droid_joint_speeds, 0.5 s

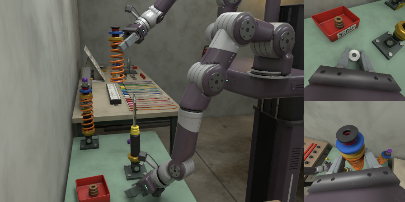R joints 8 -13 45 107 111 30 46, 508 -149 1179, 75 36 -55, 43 -90 0, 58. L joints 14 77 57 37 117 48 10, 504 148 719, 58 -53 -61, -68 -73 -1, 32. Torso joints 795. Base. Camera 616 970 1274, -21 -94 -28, -98 21 0

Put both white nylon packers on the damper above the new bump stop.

[0.00, 0.00, 0.00, 0.00, 0.00, 0.00, 0.00, 0.49, 0.00, -0.32, 0.17, 0.18, 0.03, 0.02, -0.04, 1.00, 0.000, 0.000, 0.000, 0.000]
